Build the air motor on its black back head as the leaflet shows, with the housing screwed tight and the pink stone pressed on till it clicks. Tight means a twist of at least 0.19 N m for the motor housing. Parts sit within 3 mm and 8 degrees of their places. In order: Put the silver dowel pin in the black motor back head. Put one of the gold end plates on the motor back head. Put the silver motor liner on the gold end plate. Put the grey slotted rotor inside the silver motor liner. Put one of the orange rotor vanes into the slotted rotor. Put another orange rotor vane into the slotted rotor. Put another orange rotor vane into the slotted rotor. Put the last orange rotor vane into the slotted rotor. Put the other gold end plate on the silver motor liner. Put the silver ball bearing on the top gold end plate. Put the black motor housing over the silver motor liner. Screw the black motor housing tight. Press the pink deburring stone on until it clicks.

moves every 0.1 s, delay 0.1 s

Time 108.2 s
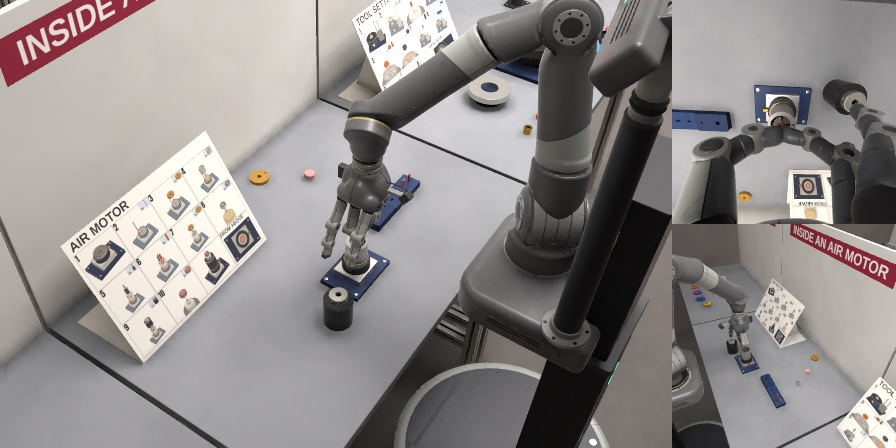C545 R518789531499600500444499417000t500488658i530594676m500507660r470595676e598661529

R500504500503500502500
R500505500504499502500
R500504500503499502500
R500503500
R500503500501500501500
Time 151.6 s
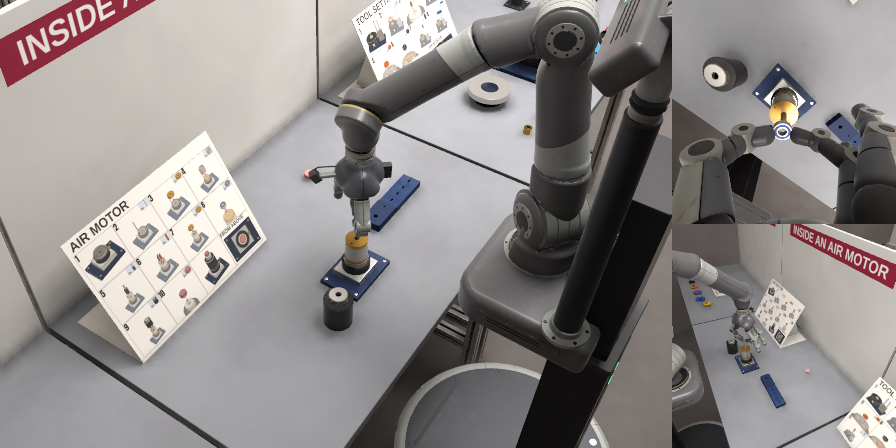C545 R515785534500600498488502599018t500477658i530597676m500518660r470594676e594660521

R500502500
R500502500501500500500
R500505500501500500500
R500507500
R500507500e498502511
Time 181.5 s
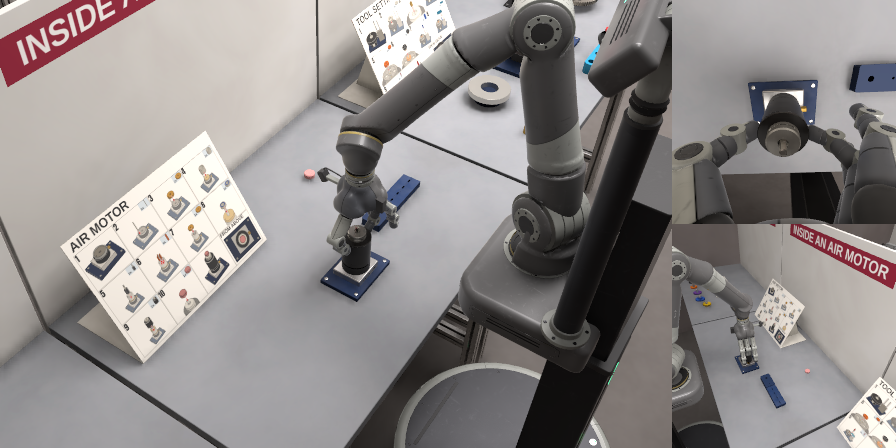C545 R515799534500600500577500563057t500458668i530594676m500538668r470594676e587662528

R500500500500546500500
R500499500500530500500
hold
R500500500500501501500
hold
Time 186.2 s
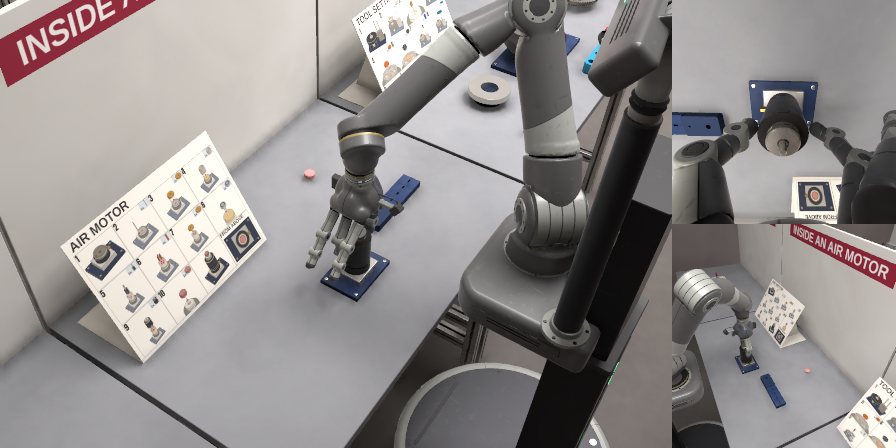C545 R514798534499600499450499413070t500452675i530625657m500546677r470624657e592675563

R500500500500449500500
R501500500500450500500
R501500500501450500500
R501500500501451500500e499513515
R500500500500463500500
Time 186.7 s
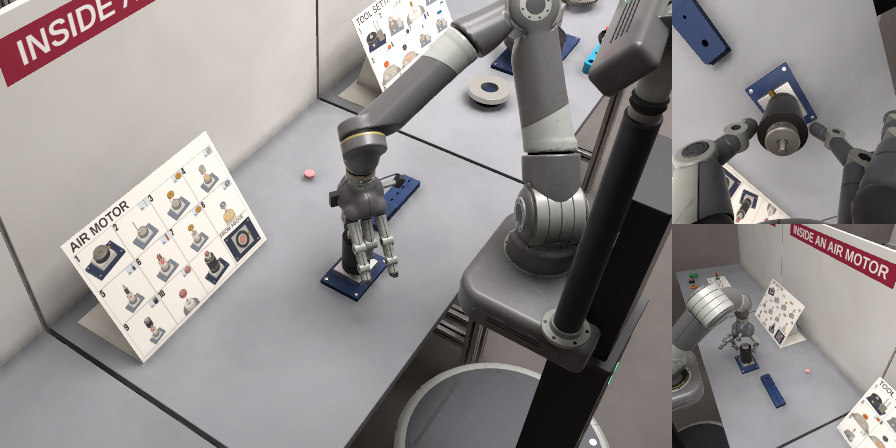C545 R515798534499600500553500415070t500452675i530625657m500546677r470624657e593684575

R500500500500484500500
hold
hold
R500500501500500499500
hold
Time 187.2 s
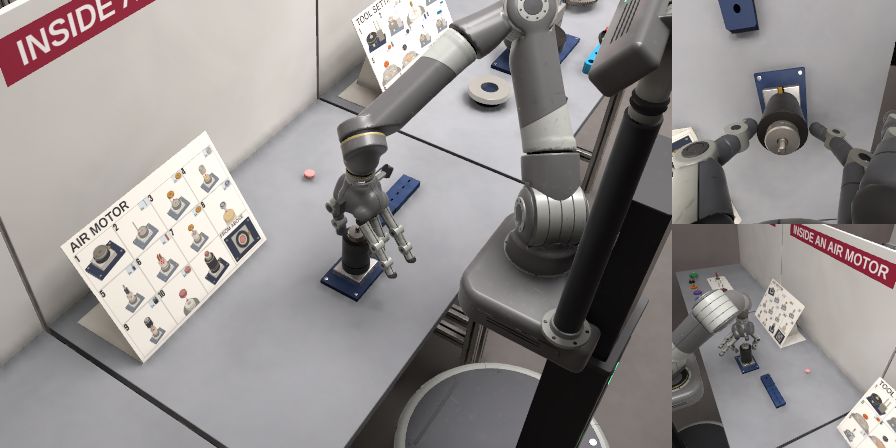C545 R515798534500600500572500430070t500452675i530625657m500546677r470624657e592685576

hold
hold
R500500500t500505493m500495493
hold
Rt500504493m500496493
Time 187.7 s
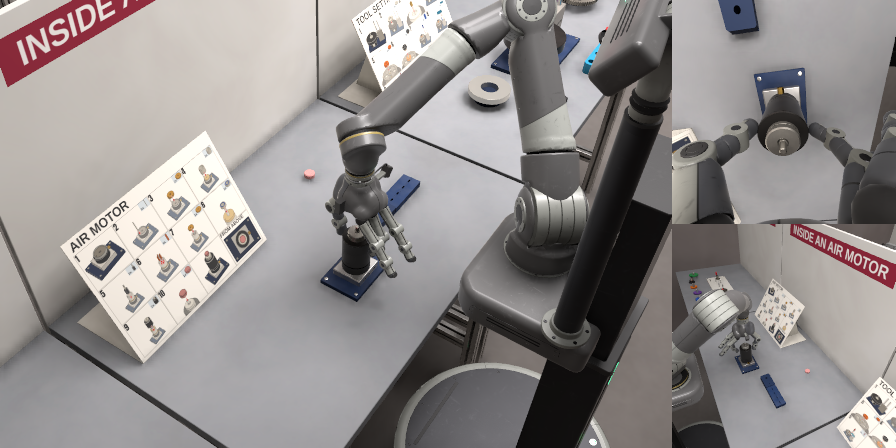C545 R515798534500600500572500430062t500456671i530625657m500541672r470624657e592685576

Rt500501498m500497493
Rt500499502m500496492
Rt500506501i500498502m500492500r500498502
Rt500514498i500494505m500484500r500493506
Rt500520495i500493506m500476498r500493506
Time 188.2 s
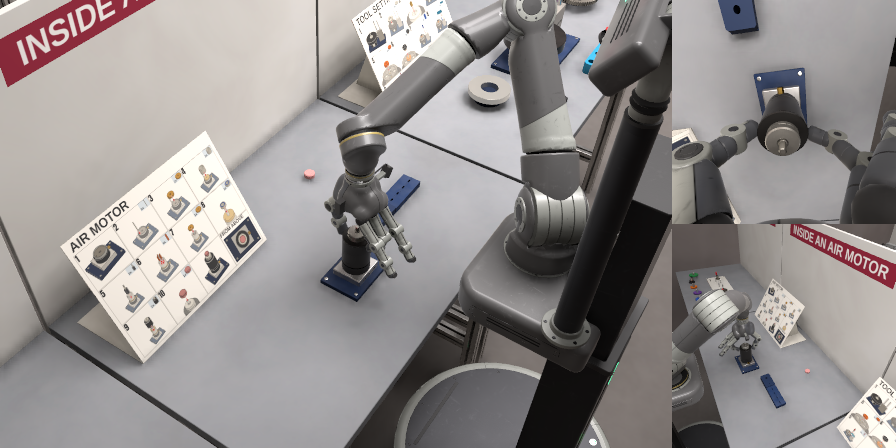C545 R515798534500600500572500430059t500457670i530623658m500538668r470623659e592685576

R500500500500511500500i500492506m500477495r500492506
R500501500500531501500t500519492i500492506m500476492r500492506
R500501500501545501500i500492506r500492506
R500500500501550500500i500492505r500492505e499488485
R499500500500551500500i500492505m500477493r500492505
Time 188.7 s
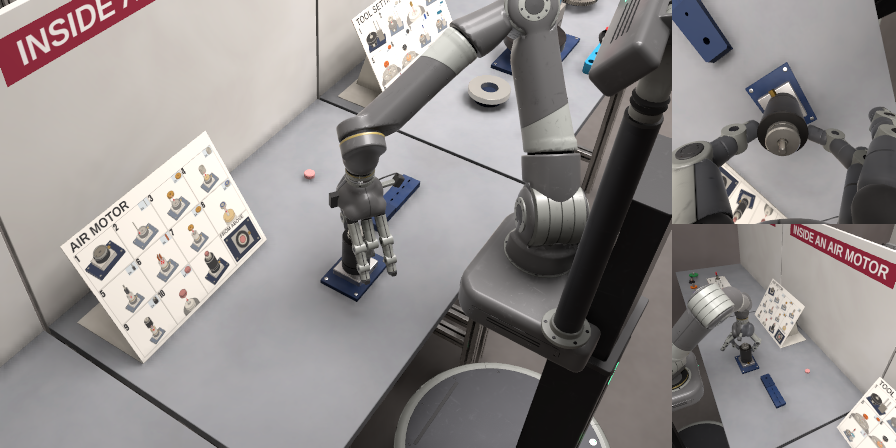C545 R515798534500600500529500404057t500457669i530612667m500537668r470612667e592682573

R500500500500551500500i500492505r500492505
R500500500501551500500i500492505r500492505
R500500500501552500500i500492505r500492505
R500499500501553500500i500493504r500494503
R500499500501553500500e498487476
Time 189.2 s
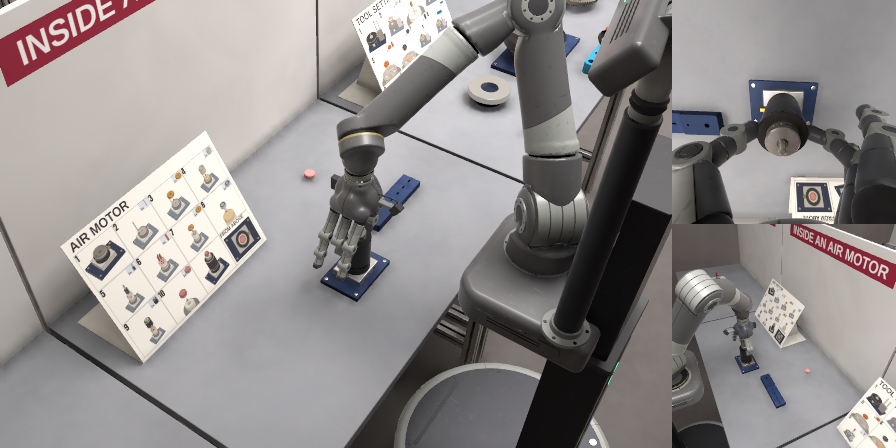C545 R514799534500600499435499424057t500457668i530600674m500537668r470600675e592675563

R500499500501553500500
R501499501500553499500m500478494r500498501
R501500500500554499500
R501499500500554499500
R501499500500553499500e496492478
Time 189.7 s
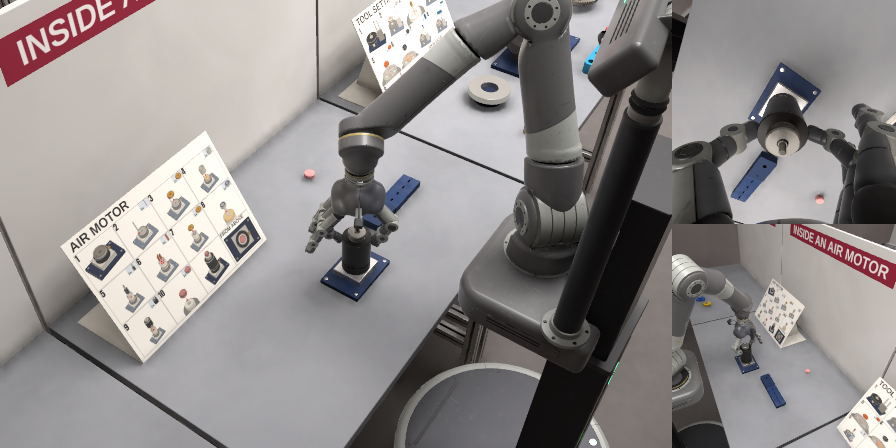C545 R514799534499600500404499527057t500457668i530597676m500537668r470596676e590666545

R501500500500553499500
R501499500500553499500
R501499500499553499500
R501499500499553499500e497497489
R501499500499552500500
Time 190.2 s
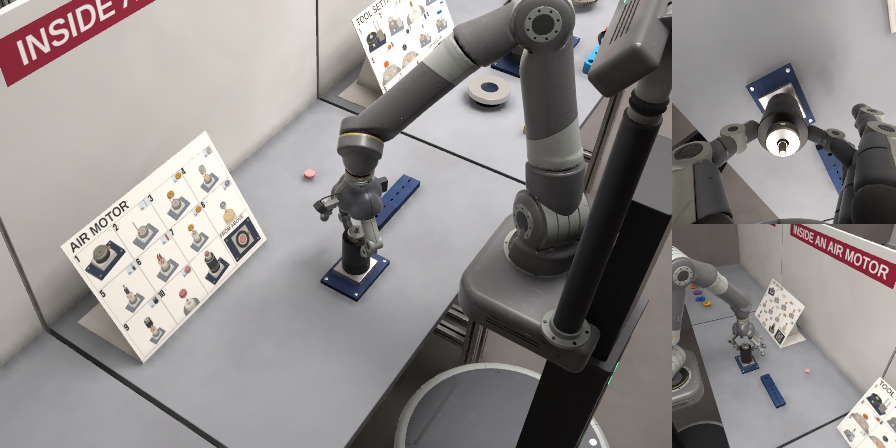C545 R514799534500600501474499597057t500457668i530597676m500537668r470596676e588663534

R501500500499551500500
R501499499499551500500
R500499499499551500500
R500500499499550500500
R500499499498550500500e500500497
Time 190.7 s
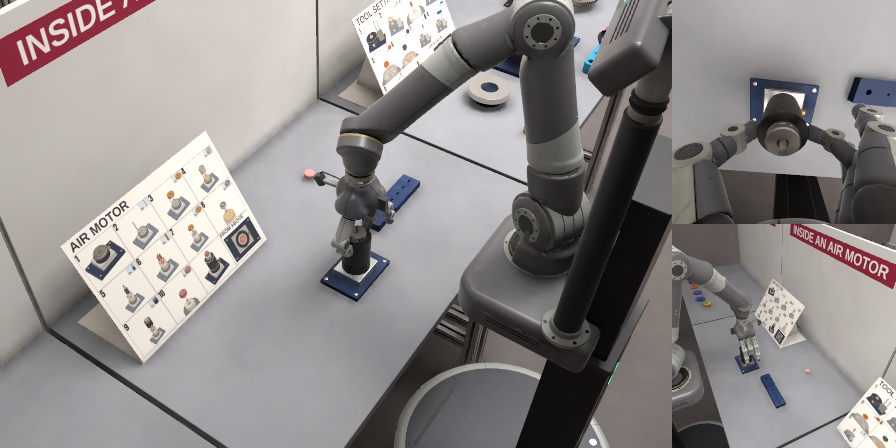C545 R515799534500600501559499581057t500457668i530597676m500537668r470596676e587662529

R500499499499550501500
R500500499499549501500
R500499499499535501500
R500499500500515501500
hold
